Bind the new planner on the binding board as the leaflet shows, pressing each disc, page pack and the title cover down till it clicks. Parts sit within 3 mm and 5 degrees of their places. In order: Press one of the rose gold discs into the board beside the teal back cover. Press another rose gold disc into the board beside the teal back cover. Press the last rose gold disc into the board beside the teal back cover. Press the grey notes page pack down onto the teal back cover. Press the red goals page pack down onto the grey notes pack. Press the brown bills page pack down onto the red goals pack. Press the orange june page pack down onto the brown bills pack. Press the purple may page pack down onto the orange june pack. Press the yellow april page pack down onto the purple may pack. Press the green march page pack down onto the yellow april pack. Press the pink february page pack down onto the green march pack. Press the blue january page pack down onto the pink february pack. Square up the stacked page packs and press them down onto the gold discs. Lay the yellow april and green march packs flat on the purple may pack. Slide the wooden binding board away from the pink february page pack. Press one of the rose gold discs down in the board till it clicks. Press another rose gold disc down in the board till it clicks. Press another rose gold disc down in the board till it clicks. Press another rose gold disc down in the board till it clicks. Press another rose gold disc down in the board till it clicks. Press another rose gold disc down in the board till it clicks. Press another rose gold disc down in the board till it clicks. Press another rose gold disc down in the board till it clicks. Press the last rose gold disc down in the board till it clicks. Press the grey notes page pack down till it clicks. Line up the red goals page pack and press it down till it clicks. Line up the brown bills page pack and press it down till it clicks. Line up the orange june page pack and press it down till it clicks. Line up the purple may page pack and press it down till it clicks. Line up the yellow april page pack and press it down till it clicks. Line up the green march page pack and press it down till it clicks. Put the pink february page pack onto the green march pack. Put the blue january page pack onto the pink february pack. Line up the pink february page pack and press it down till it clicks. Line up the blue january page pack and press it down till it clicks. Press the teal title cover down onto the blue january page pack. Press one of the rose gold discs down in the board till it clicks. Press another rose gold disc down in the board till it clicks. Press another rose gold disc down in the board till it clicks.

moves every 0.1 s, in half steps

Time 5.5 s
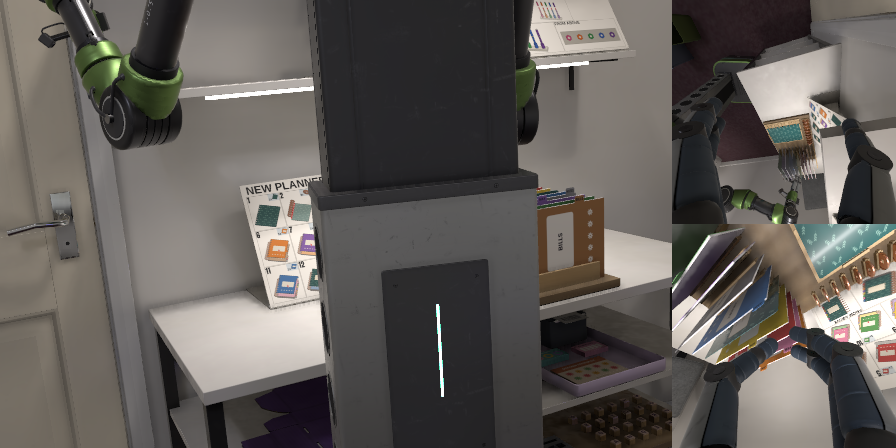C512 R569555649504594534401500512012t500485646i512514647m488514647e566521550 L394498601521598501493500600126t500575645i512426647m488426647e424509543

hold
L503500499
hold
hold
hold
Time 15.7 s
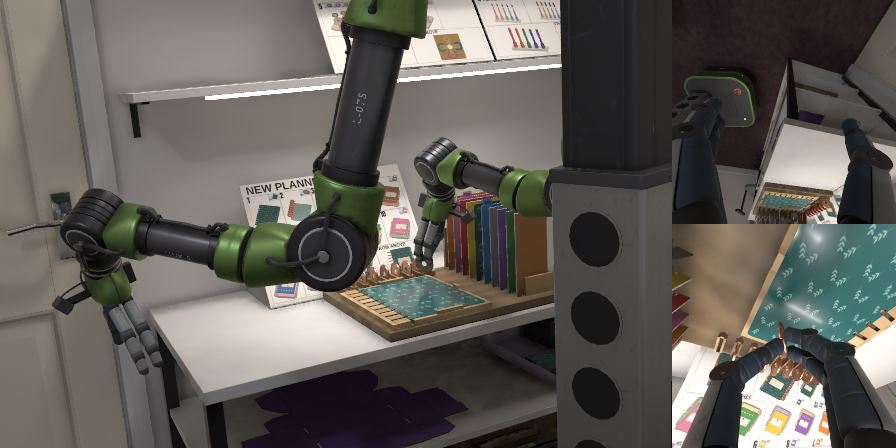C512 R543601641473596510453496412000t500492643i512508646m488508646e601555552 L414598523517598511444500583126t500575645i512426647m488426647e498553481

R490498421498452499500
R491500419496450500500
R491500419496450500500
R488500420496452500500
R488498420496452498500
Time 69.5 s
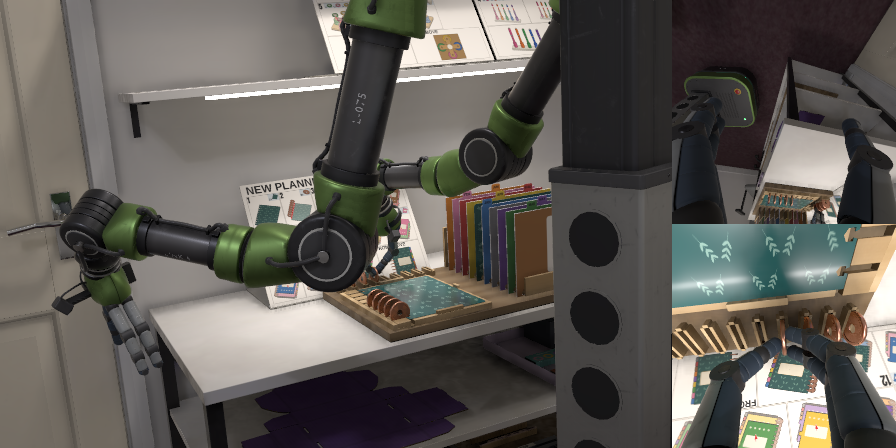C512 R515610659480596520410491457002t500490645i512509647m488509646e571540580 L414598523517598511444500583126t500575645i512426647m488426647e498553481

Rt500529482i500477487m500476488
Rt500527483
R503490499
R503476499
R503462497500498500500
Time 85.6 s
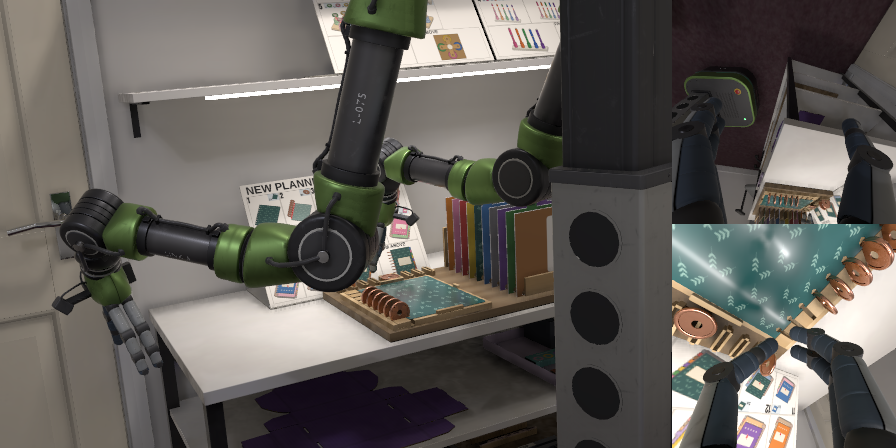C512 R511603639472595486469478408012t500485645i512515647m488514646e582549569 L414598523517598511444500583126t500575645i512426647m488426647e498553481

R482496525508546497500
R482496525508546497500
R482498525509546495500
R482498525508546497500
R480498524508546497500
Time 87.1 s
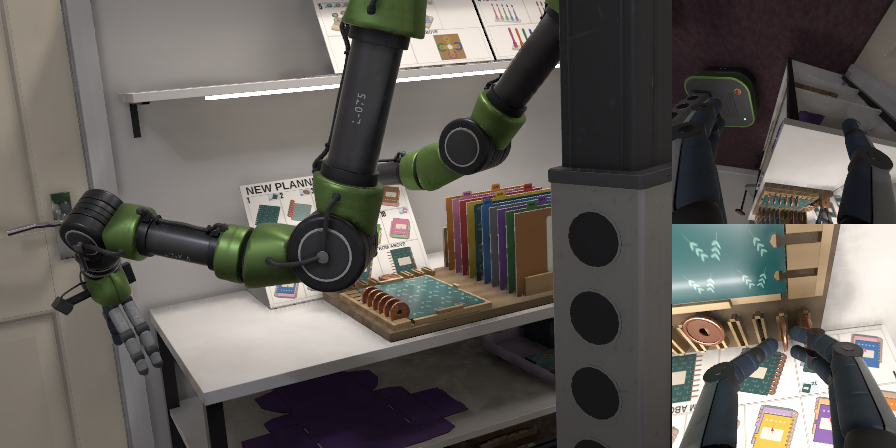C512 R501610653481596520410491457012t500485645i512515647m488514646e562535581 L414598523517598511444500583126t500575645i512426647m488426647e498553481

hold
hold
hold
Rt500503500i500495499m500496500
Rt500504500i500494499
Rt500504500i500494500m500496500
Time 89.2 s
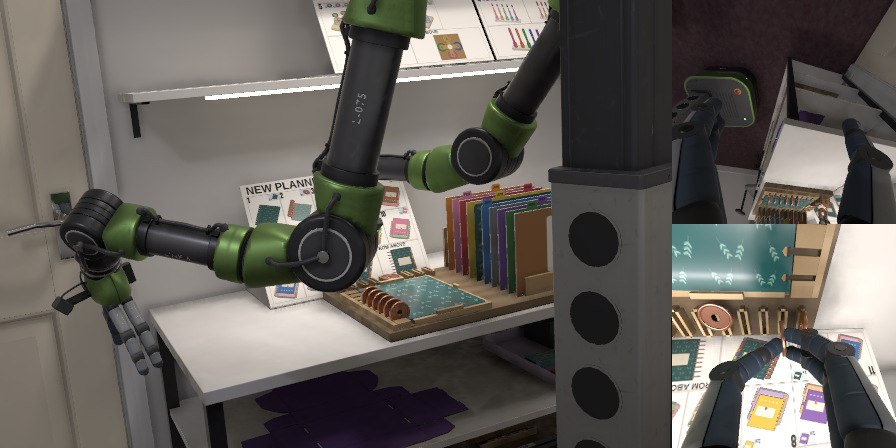C512 R503602651478596516418491444000t500492644i512508646m488507646e566539578 L414598523517598511444500583126t500575645i512426647m488426647e498553481

R523496478500452500500
R523498478499452502500
R523500480499452502500
R523500478499452502500
R523498480500452500500
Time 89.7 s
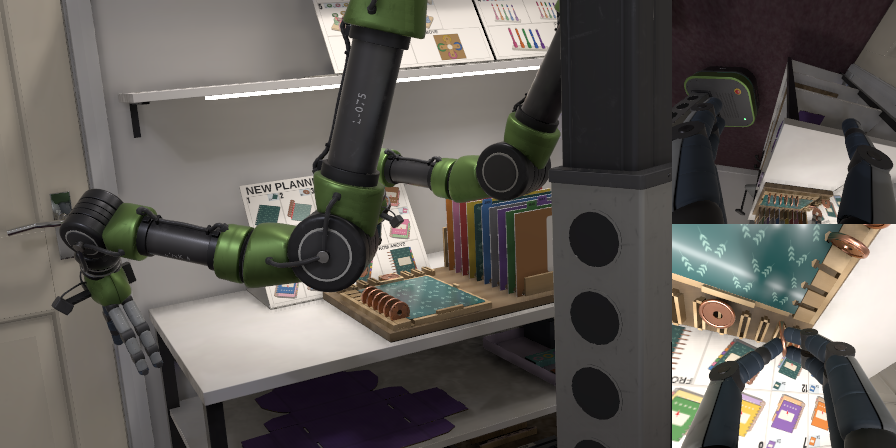C512 R508602646474596507443490419000t500492644i512508646m488507646e576546571 L414598523517598511444500583126t500575645i512426647m488426647e498553481

R522498477500452500500
R522498477500452500500
R523500478502452501500
R523498480501452503500
R523498478499452502500
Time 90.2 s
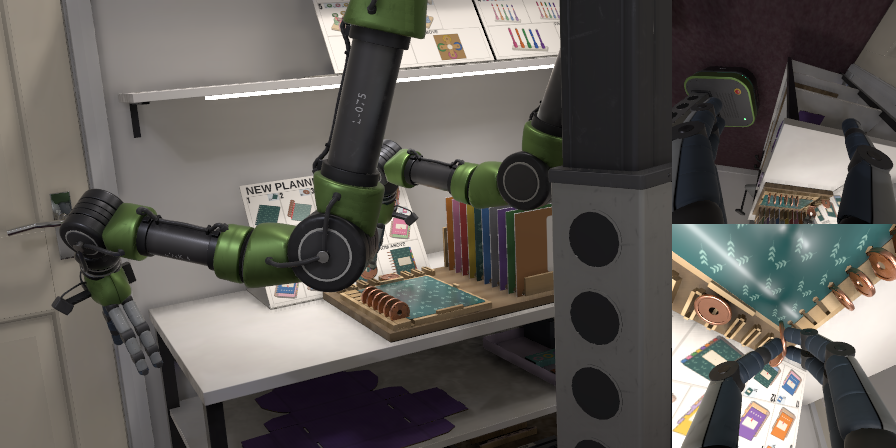C512 R512602641473596498475491404000t500492644i512508646m488507646e584550566 L414598523517598511444500583126t500575645i512426647m488426647e498553481

R522498477499452502500
R521498479500452500500
R522500477500452500500
R521498479500452500500
R523500478500452500500
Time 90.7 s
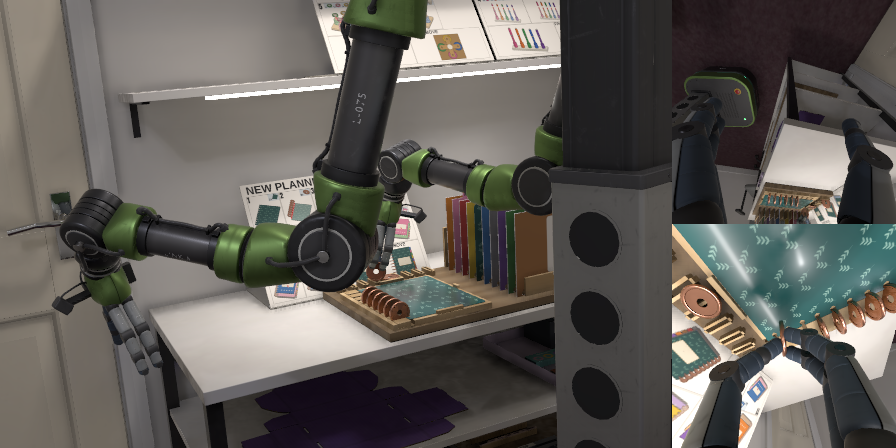C512 R516602636476596488510490401000t500492644i512508646m488507646e590552562 L414598523517598511444500583126t500575645i512426647m488426647e498553481

R521498479500452500500
R521500479499452502500
R515506478499458502500
R509514480499464502500
R500522485500478500500t500525485m500477487
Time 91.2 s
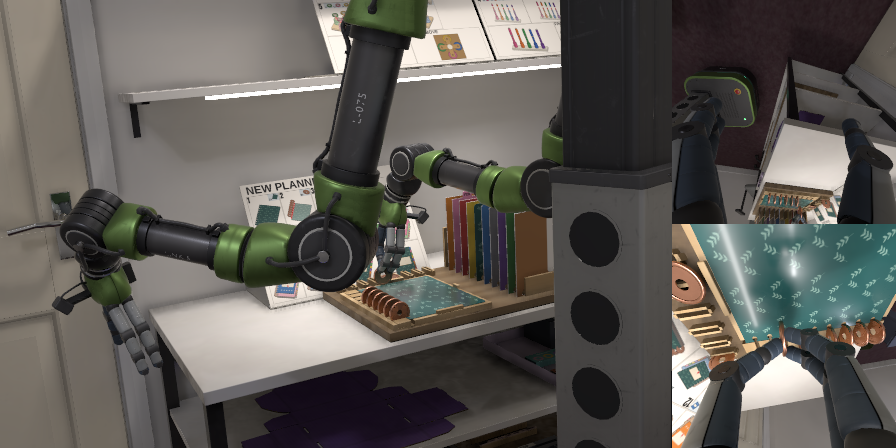C512 R519603632480596481541490409000t500492643i512508646m488507646e593553561 L414598523517598511444500583126t500575645i512426647m488426647e498553481

R494524489500488500500
R493518492
hold
Ri500476487
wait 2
R481500489498498499500
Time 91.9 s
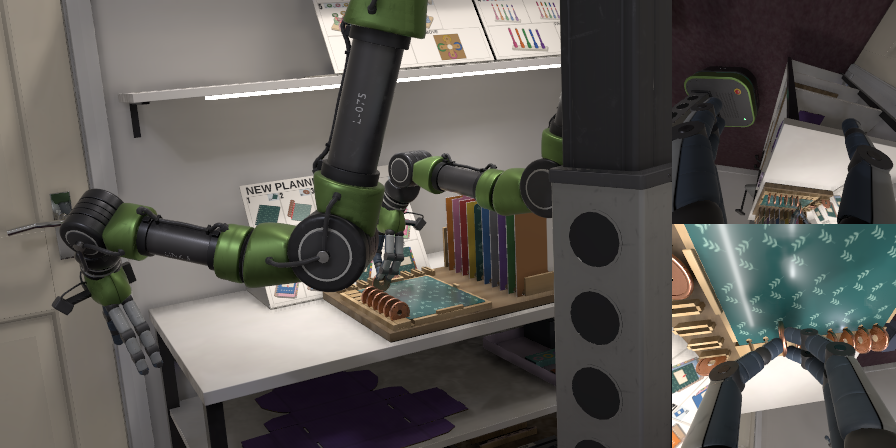C512 R518606631481596480543490410000t500492643i512508646m488507646e593553561 L414598523517598511444500583126t500575645i512426647m488426647e498553481

R459502479496494498500
R450502475
R457504478
R474508486
R486514491
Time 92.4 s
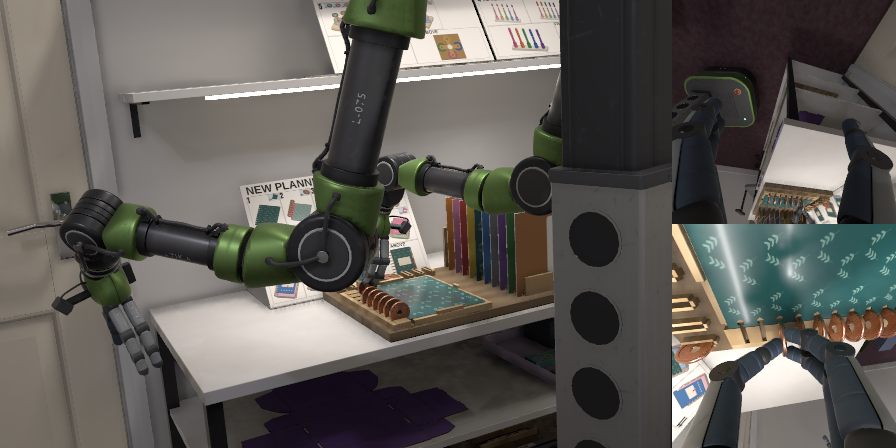C512 R509607627482596478546488412000t500492643i512508646m488507646e589552562 L414598523517598511444500583126t500575645i512426647m488426647e498553481

R497518497
R501518498
R503520499t500524486m500476486
R503516499
R503516497
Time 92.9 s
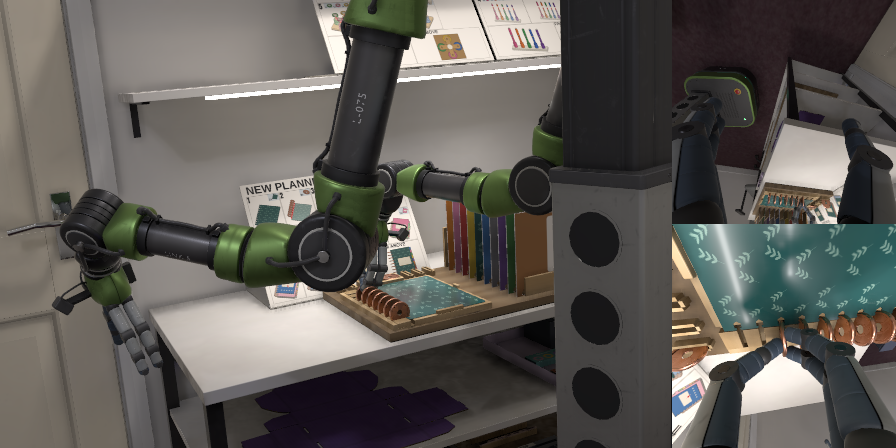C512 R509610626482596478546488412000t500492643i512508646m488507646e588552562 L414598523517598511444500583126t500575645i512426647m488426647e498553481

R504518495
R503520497
R503518497
R503512497t500525484m500478488
R503506497499500497500
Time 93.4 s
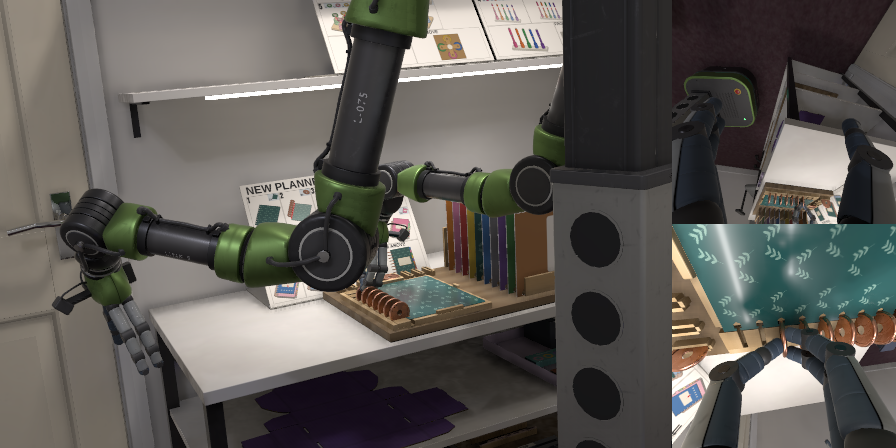C512 R509611626482596478546489412000t500493643i512508646m488508646e588552563 L414598522517598511444500583126t500575645i512426647m488426647e497553481

R501502498501500494500
R501500498503500488500
R501500498
hold
R503500499503500499500
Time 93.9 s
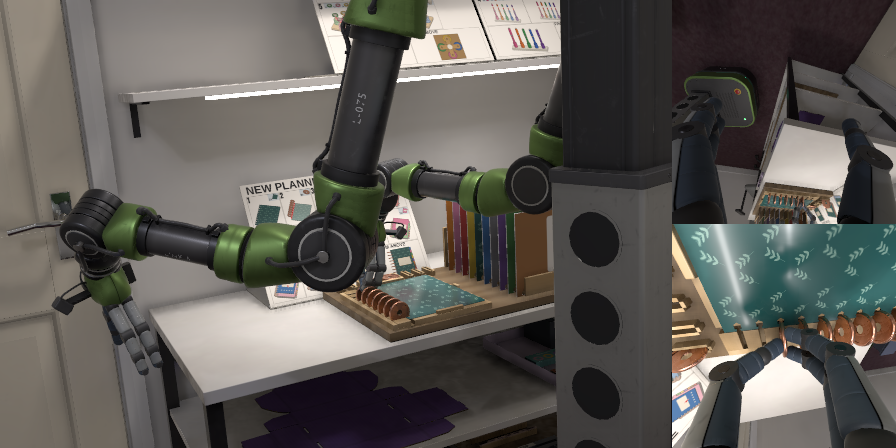C512 R508610626487597479545487412000t500493643i512508646m488508646e587552563 L414598523517598511444500583126t500575645i512426647m488426647e498553481

hold
hold
R502500501494500504500t500520489i500482491m500483492
R503500503489500506500t500507497i500493498m500494498
R502502505479500502500t500499500i500501500m500501500
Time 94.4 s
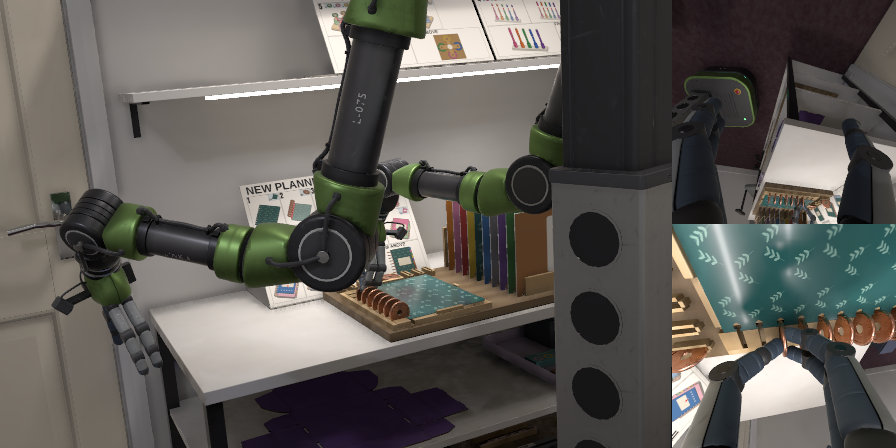C512 R508610626485596477545486412000t500492643i512509647m488508646e587551564 L414598523517598511444500583126t500575645i512426647m488426647e498553481

R502504505472500494500t500498500i500502500m500502500
R503506508468500488500t500497500i500502500m500502500
R507504508471500487500
R515500511480500491500i500501499m500500499
R524496511489500495500t500501500
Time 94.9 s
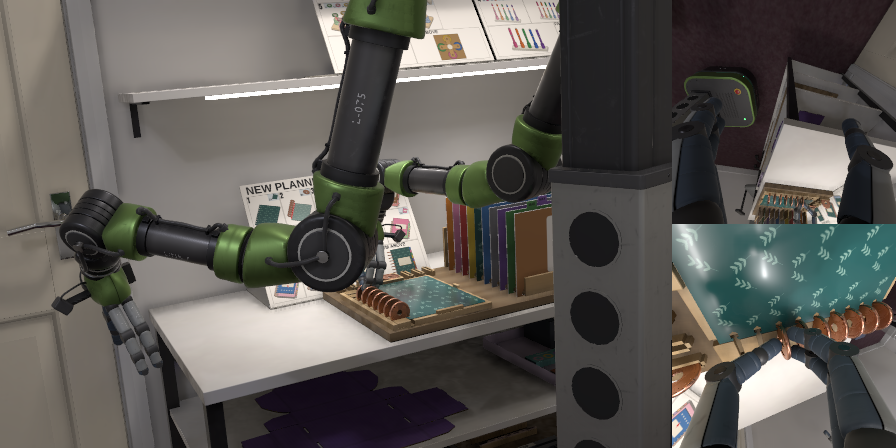C512 R509611627491591459544466417006t500489643i512512647m488513647e581547572 L414598523517598511444500583126t500575645i512426647m488426647e498553481

R535492514498500499500
R541484517504500502500
R539474516m500498499
R531466514502502501500t500499500i500502500m500500499
R518462513503512499500t500497501m500502500
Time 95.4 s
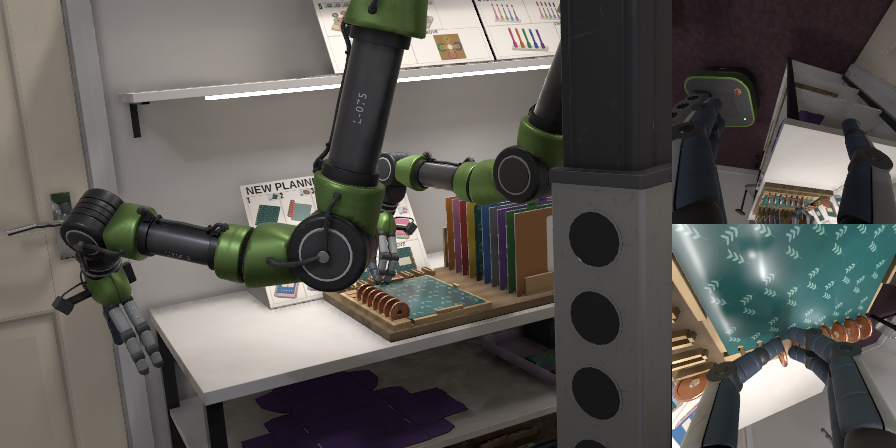C512 R516608631491591459543466416005t500490643i512512646m488511645e584548572 L414598523517598511444500583126t500575645i512426647m488426647e498553481

R509464515503522499500t500496502i500502501m500503501
R497476516505534498500t500496502
R488486516505540498500
R482494516508544497500
R479496517508546497500
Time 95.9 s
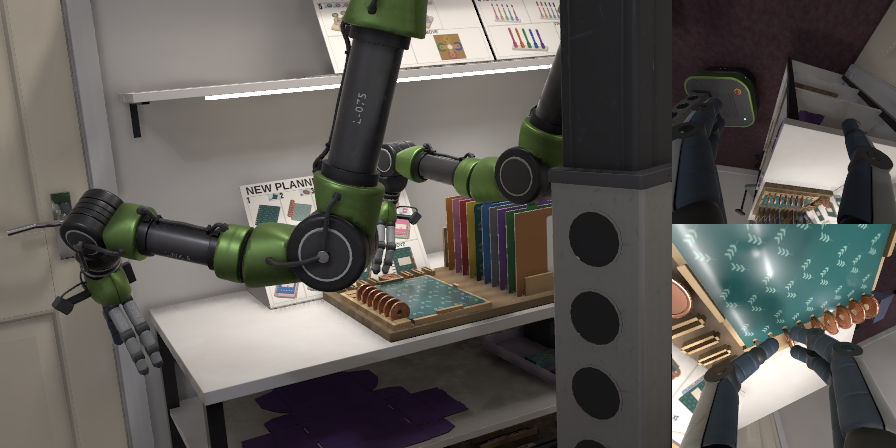C512 R515603634483592465522469408011t500485645i512514647m488514646e584549571 L414598523517598511444500583126t500575645i512426647m488426647e498553481

R477498516508546497500t500499500
R477498516508546497500
R477498516508546497500
R479498517508546497500
R479498517508546497500
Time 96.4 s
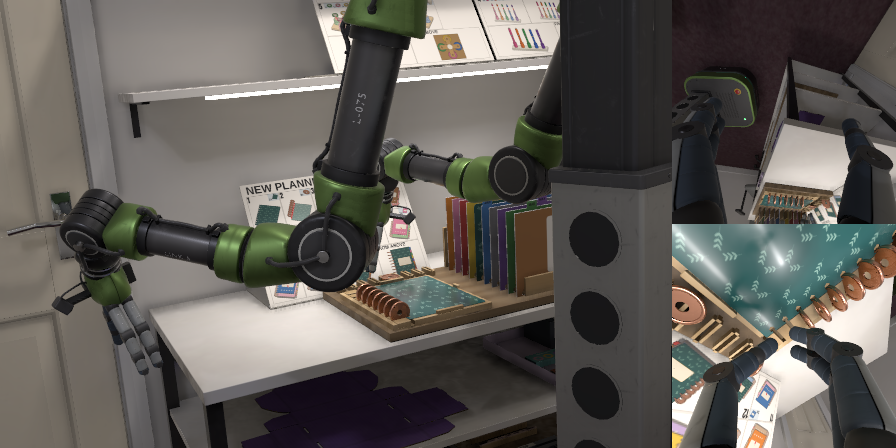C512 R510603638475594477489474404012t500485645i512514647m488514646e581548571 L414598523517598511444500583126t500575645i512426647m488426647e498553481

R480498515508546497500
R478496514508546497500
R477496516508546497500
R477498516508546497500
R479498517508548497500
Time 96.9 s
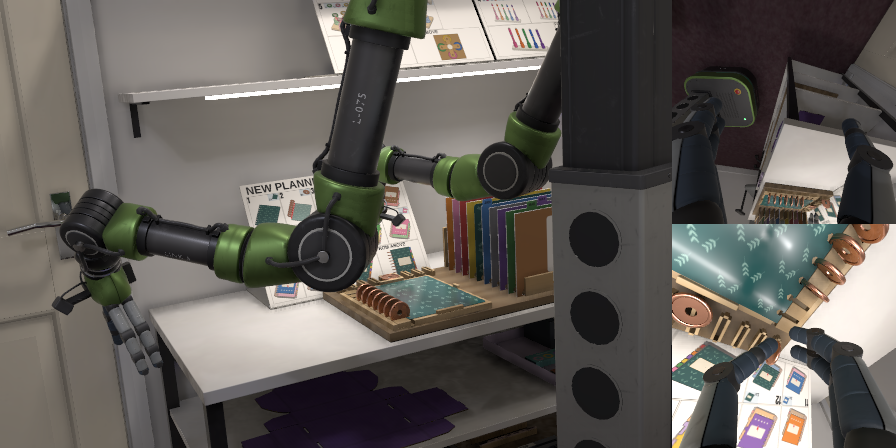C512 R505603642472596492456480412012t500485645i512514647m488514646e576546572 L414598523517598511444500583126t500575645i512426647m488426647e498553481

R477498516508546497500
R478498514508546497500
R477496516508546497500
R477496516508546497500
R477496516508546497500
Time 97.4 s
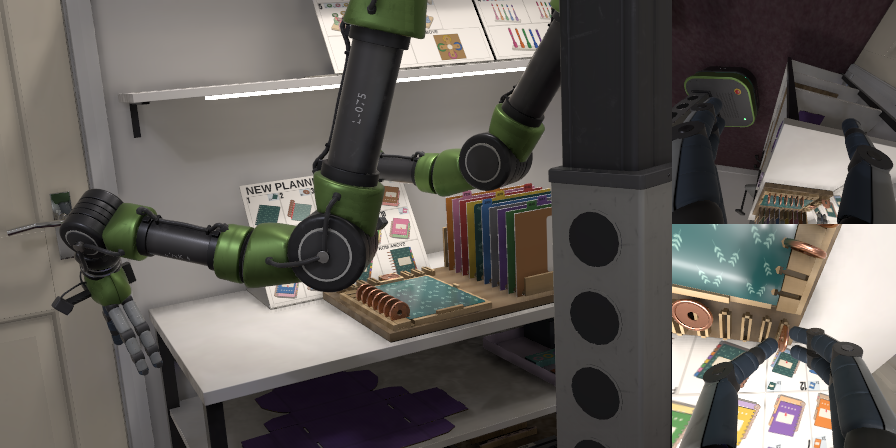C512 R500602646474596507429486432012t500485645i512514647m488514646e569541575 L414598523517598511444500583126t500575645i512426647m488426647e498553481

R477498516508546497500
R480504515506544496500
R483512514505538498500
R488528508503526499500
R497540503503514499500
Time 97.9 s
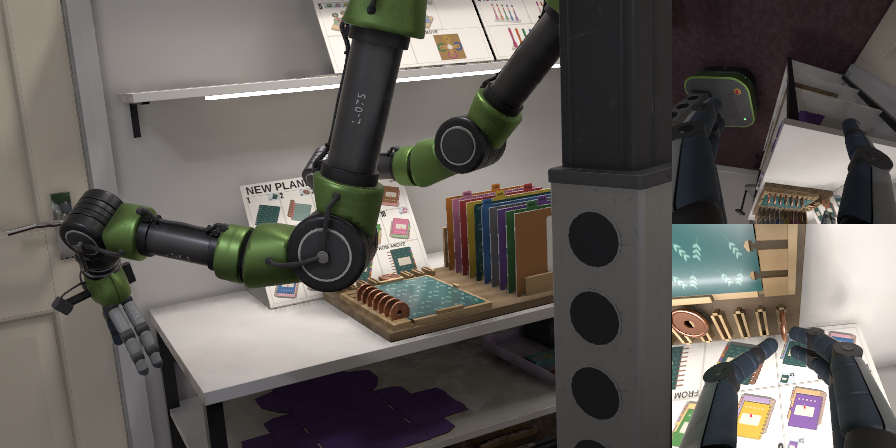C512 R495604650480596518411490455012t500485645i512514647m488514646e559534580 L414598523517598511444500583126t500575645i512426647m488426647e498553481

R502540501
R502530501500502500500
R503516499
hold
hold
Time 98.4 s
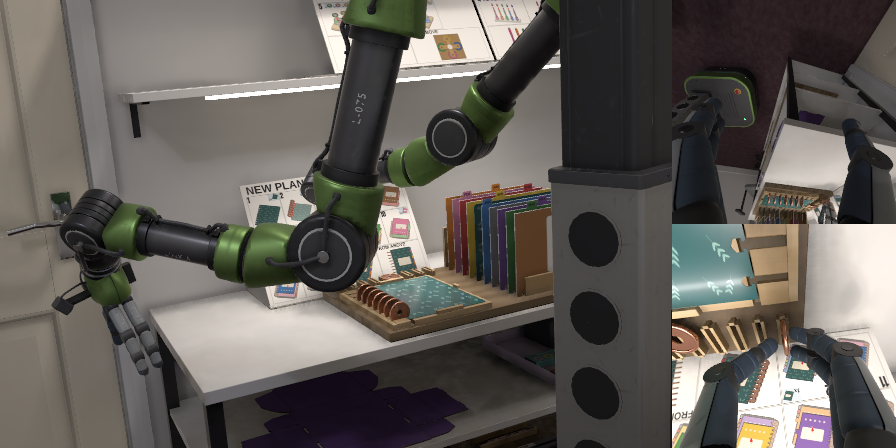C512 R495611650481596519410491458012t500485645i512514647m488514646e556531582 L414598523517598511444500583126t500575645i512426647m488426647e498553481

hold
hold
hold
R504498500
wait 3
Rt500504500i500495499m500497500
Ri500494499m500496500
Rt500505500i500495500m500496500
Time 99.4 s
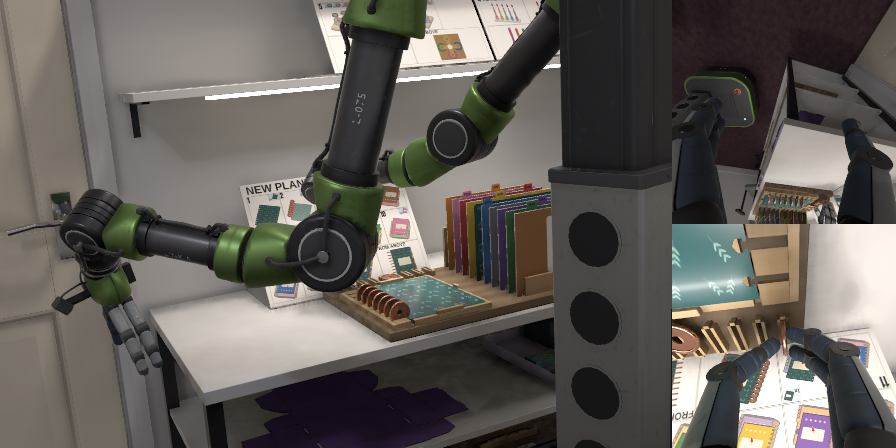C512 R495611650481596519410491458006t500488645i512511646m488511646e557531582 L414598523517598511444500583126t500575645i512426647m488426647e498553481

Rt500505500i500496500m500496500
Rt500505500i500501500m500496500
Rt500499500m500495500
Rt500510495i500490496m500492497
Rt500521488i500481492m500484492
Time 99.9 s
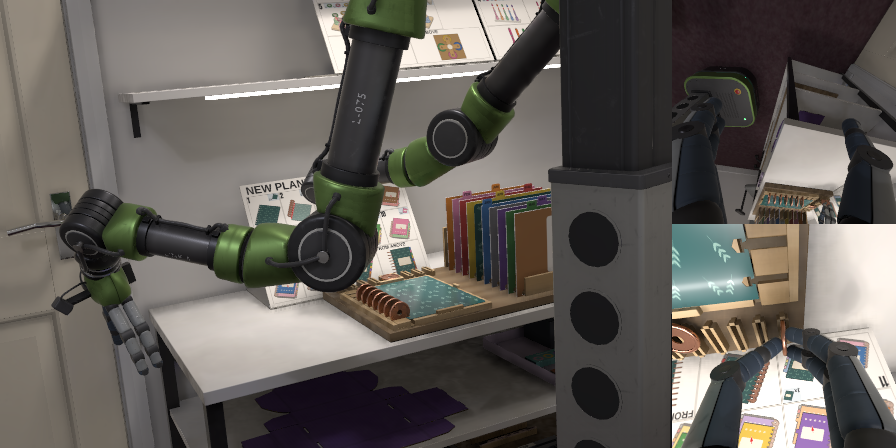C512 R495611650481596519410490458001t500491645i512509646m488509647e557531582 L414598523517598511444500583126t500575645i512426647m488426647e498553481

R504496500t500529481i500476487m500477486
R504484500i500477488m500478487
R504468500t500527483
R507454499502494501500
R511450496502488501500
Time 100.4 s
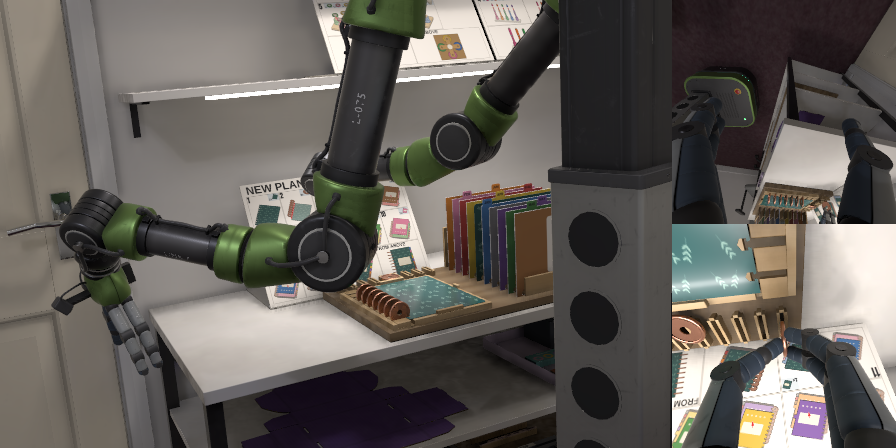C512 R495605650480596519411490456000t500493644i512508646m488508646e558533581 L414598523517598511444500583126t500575645i512426647m488426647e498553481

R517462492500476500500
R522478490500464500500
R525492489500456500500
R527498488500452500500
R526498488500452500500
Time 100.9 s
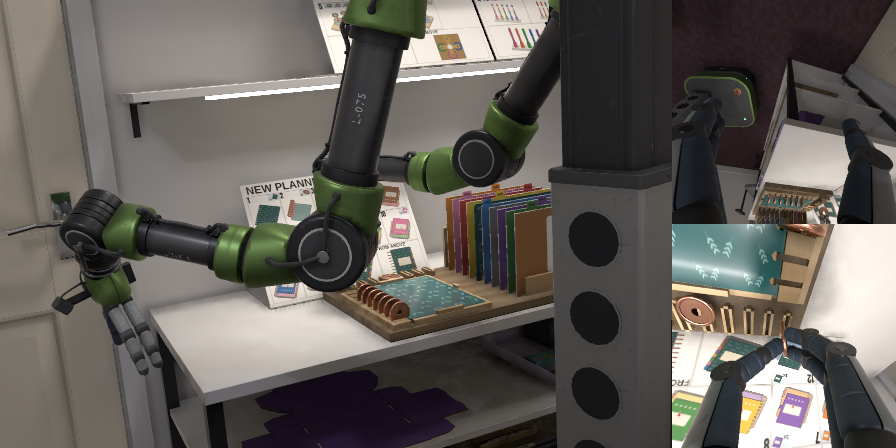C512 R499602648476596513426491433000t500493644i512508646m488508646e567540576 L414598523517598511444500583126t500575645i512426647m488426647e498553481

R528498487500452500500
R528498487500452500500
R528498487499452502500
R526498488499452502500
R526498488499452502500
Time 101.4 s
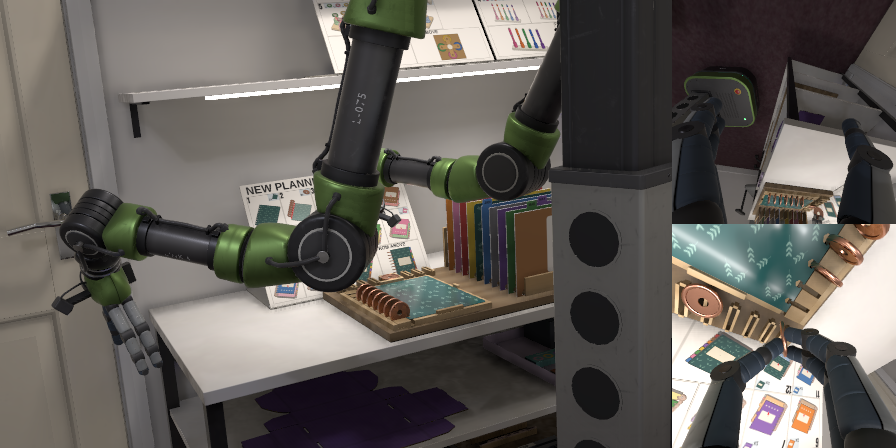C512 R504602645473596503454490412000t500493644i512508646m488508646e576546571 L414598523517598511444500583126t500575645i512426647m488426647e498553481

R526498488502452501500
R526500486502452501500
R527498488502452501500t500526485i500477488m500477488
R527498488499452502500
R526498488499452502500
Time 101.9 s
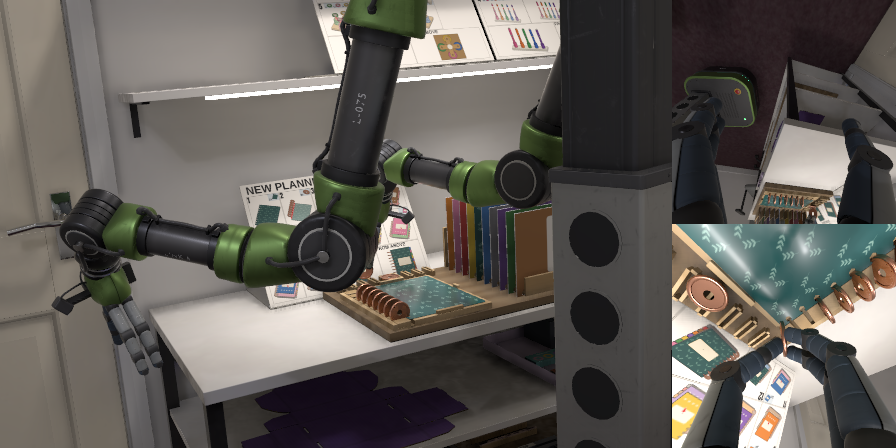C512 R510601642473596494488490401000t500492644i512508646m488508646e583550567 L414598523517598511444500583126t500575645i512426647m488426647e498553481

R526498488500452500500
R526500486500452500500
R526500488500452500500
R526498488500450500500
R526500488500452500500
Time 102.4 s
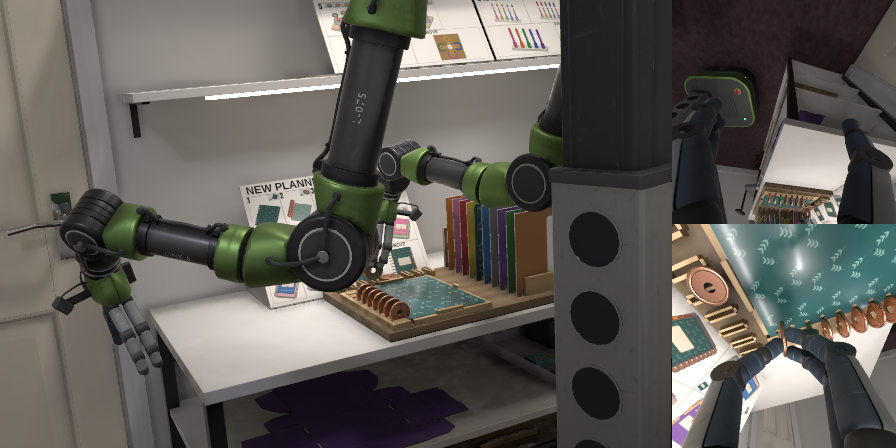C512 R515601639477596484524490403000t500492644i512508646m488508646e588551566 L414598523517598511444500583126t500575645i512426647m488426647e498553481

R519506487500458500500
R510514487499466502500
R501520489499478502500
R496524489500488500500
R494518493
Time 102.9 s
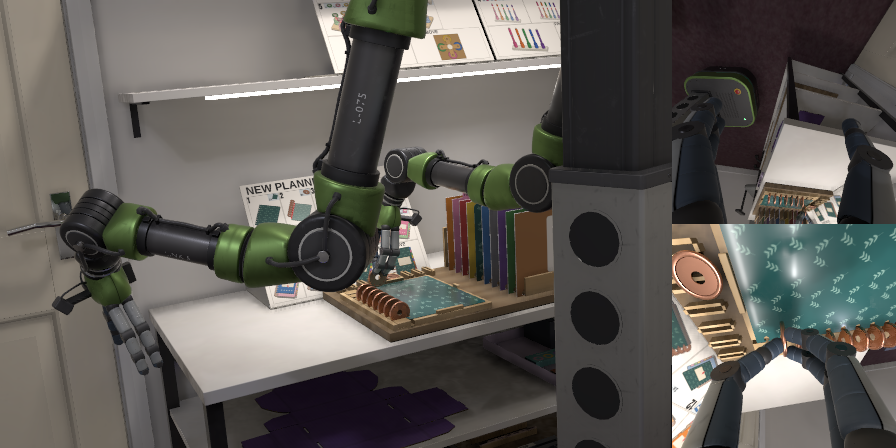C512 R516605637481596480543490410000t500492644i512508646m488508646e590552565 L414598523517598511444500583126t500575645i512426647m488426647e498553481

hold
hold
hold
hold
R481500489502500501500
R459502479505500503500
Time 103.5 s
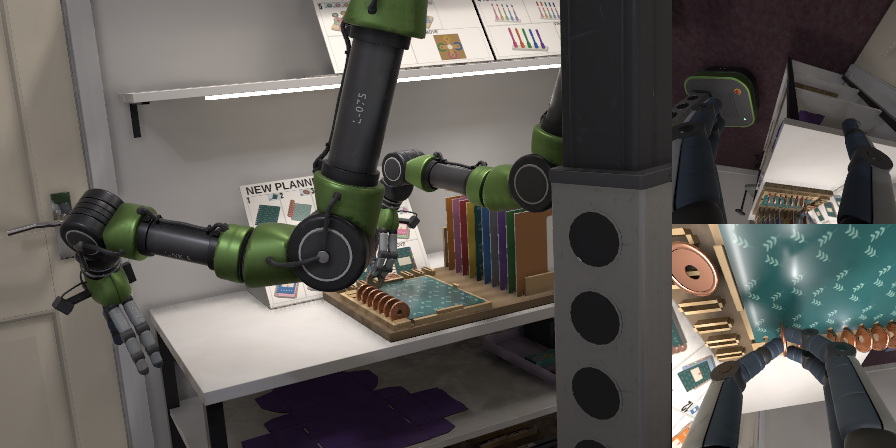C512 R514606636481596481543490410000t500492644i512508646m488508646e589552565 L414598523517598511444500583126t500575645i512426647m488426647e498553481

R450502475
R457504478
R474508486
R486514491t500525485m500477487
R497518497
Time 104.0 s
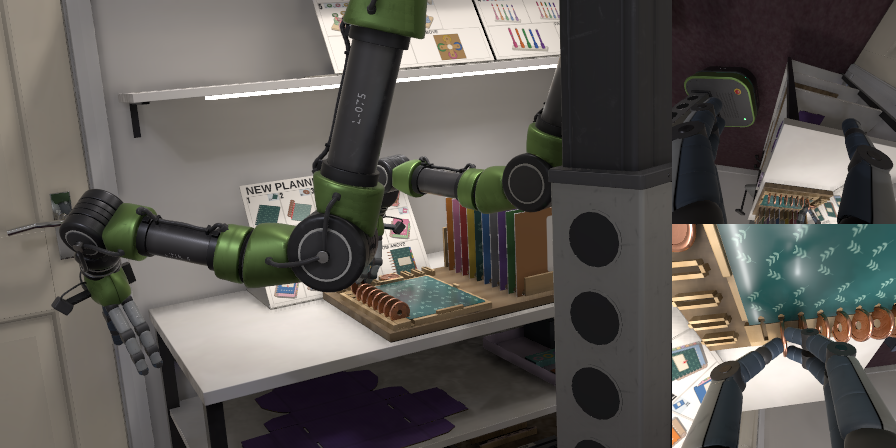C512 R506608632480596482543493410000t500492644i512508646m488508646e586551565 L414598523517598511444500583126t500575645i512426647m488426647e498553481

R501518498
R503518497
R503516497
R503516497
R504520495
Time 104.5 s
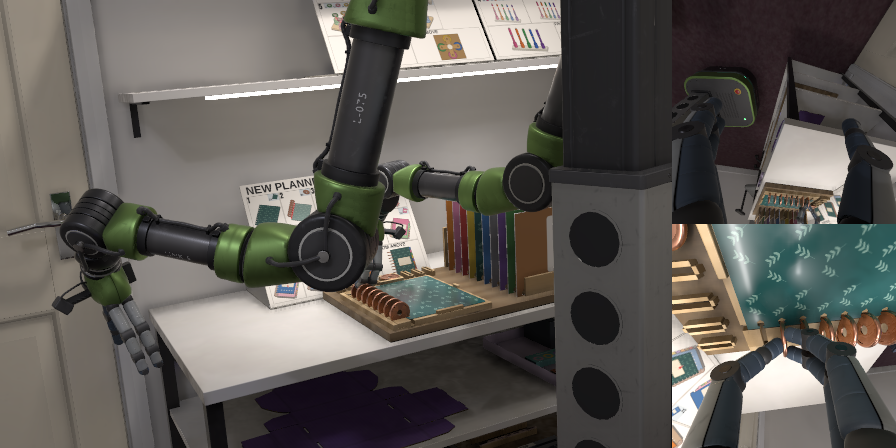C512 R506610632479596483543493410000t500493644i512508646m488508646e586551565 L414598522517598511444500583126t500575645i512426647m488426647e498553481

hold
hold
R503512497t500527483m500479488
R503506497
R503504499503500495500
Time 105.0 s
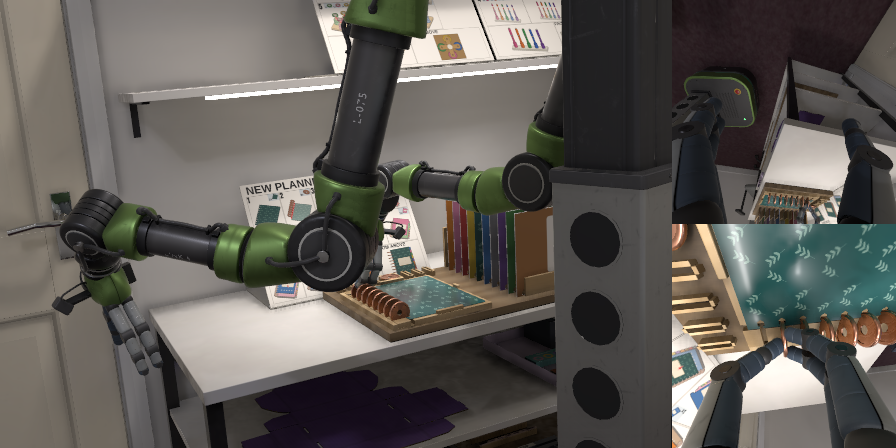C512 R506610632480596482543493410000t500493644i512508646m488508646e586551565 L414598523517598511444500583126t500575645i512426647m488426647e497553481

R501500498504500491500
R501500498504500491500
hold
hold
hold
R504502500495500502500t500514493i500487495m500488495
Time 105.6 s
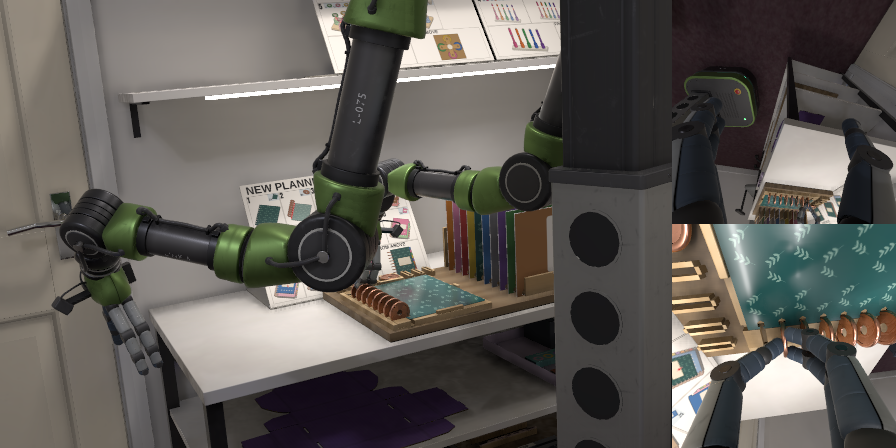C512 R506610632484597484543492410000t500493644i512508646m488508646e585551565 L414598523517598511444500583126t500575645i512426647m488426647e498553481

R504502502487500505500t500501500i500499500m500499500
R503504503476500500500t500499500i500501500m500501500
R502506505467500491500t500498500i500503500m500502500
R503508508463500485500t500497499m500502499
R507506510465500486500t500498500
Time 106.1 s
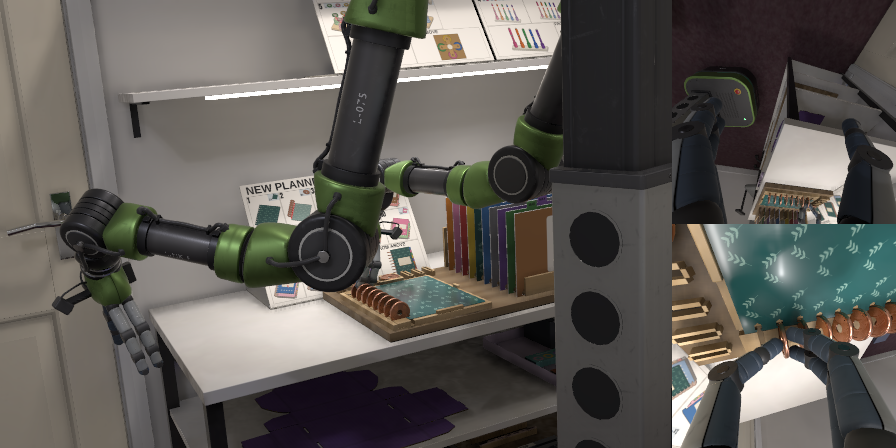C512 R506611633487594468542476413004t500490644i512511646m488512646e580547573 L414598523517598511444500583126t500575645i512426647m488426647e498553481

R516502509476500489500i500502500
R525496512487500494500
R535490514496500498500
R542484515504500502500
R538474513
